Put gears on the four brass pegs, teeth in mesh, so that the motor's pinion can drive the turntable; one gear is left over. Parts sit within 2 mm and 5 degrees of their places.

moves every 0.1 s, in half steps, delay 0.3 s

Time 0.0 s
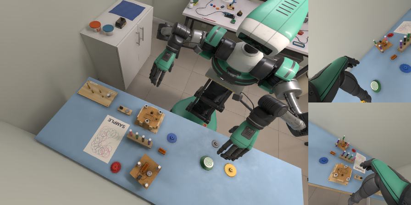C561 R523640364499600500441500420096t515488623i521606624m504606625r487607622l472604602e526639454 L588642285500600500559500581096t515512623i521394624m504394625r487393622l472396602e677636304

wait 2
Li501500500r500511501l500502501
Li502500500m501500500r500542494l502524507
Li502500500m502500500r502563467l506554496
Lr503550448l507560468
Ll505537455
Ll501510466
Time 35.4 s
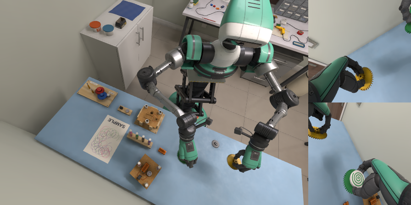C561 R553675277500600500526500403049t514516624i524580625m507579625r490543556l478542551e502649369 L616678270500600500522500597013t515469624i524441625m507441625r490458556l478458551e687651345

B502492483
Rt503522496 B503489474
B504485465
B505481456
B506478449
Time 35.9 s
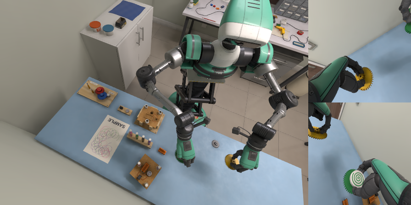C561 R546674278499600500522500403049t514516624i524580625m507579625r490543556l478542551e496649373 L609678269500600500526500597013t515469624i524441625m507441625r490458556l478458551e680651341

B507475442
B507472436
B507469430
L497498503499500499500 B508468425
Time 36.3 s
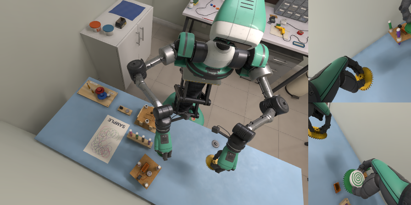C561 R518674287500600500509500400049t516516624i524580625m507579625r490543556l478542551e480649389 L579678269500600500538500592013t515469624i524441625m507441625r490458556l478458551e658651330

L499498504 B508466421
B508465419
B508464417
B509464416
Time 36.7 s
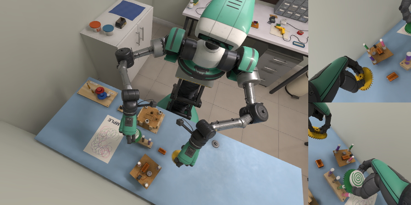C561 R477675307500600500488500401049t516516624i524580625m507579625r490543556l478542551e461649416 L532678277500600500557500582013t515469624i524441625m507441625r490458556l478458551e621651320

B509464416
B508464418
B508465421
R503496503 B508467424
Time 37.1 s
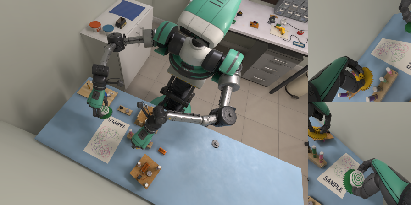C561 R431675346500600500461500408049t516516624i524580625m507579625r490543556l478542551e447649451 L476679302500600500577500563013t515469624i524441625m507441625r490458556l478458551e579651318

B507469428
B507471433
Rt500522496 B507474440
B506477446
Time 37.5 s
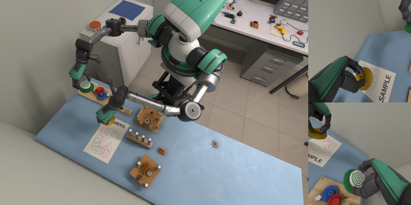C561 R403675387500600500441500419049t516516624i524580625m507579625r490543556l478542551e442649485 L437679334500600500590500544013t515469624i524441625m507441625r490458556l478458551e541651326

B505480454
B505484462
B504487470
B502491479
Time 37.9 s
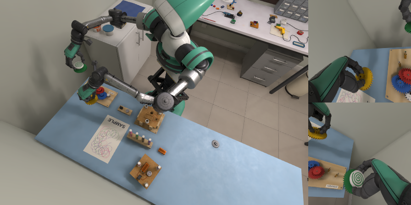C561 R389675420500600500429500430049t515516624i524579625m507579625r490543556l478542551e444649510 L414679362500600499596500529013t515469624i524441625m507441625r490458556l478458551e515651337

B501495489
hold
hold
hold
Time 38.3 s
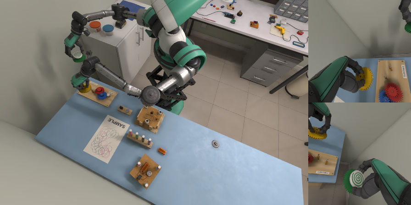C561 R385675434500600500424500435049t515516624i524579625m507579625r490543556l478542551e446649520 L406679374500600499597500523013t515469624i524441625m507441625r490458556l478458551e505651343

hold
hold
hold
hold
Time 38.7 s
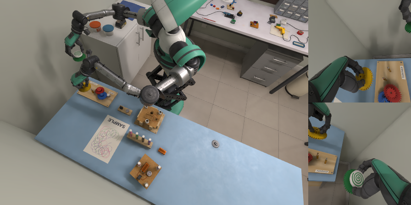C561 R385674433500600500424500435049t515516624i524579625m507579625r490543556l478542551e446649520 L406678374500600500597500523013t515469624i524441625m507441625r490458556l478458551e505651343

hold
L500508508
L502518521500502500500
L501536540500506500500
L500550552500508503500
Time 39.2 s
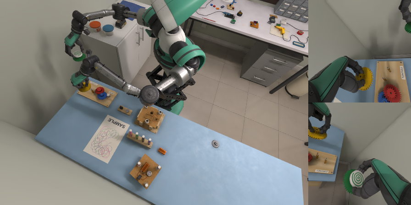C561 R385674434500600500424500435049t515516624i524579625m507579625r490543556l478542551e446649520 L406679375500600500597500523013t515469624i524441625m507441625r490458556l478458551e505651343

L501564548500508503500
Rt502522496 L502568535501508501500
L502554518
L502536507m499510495r500499500
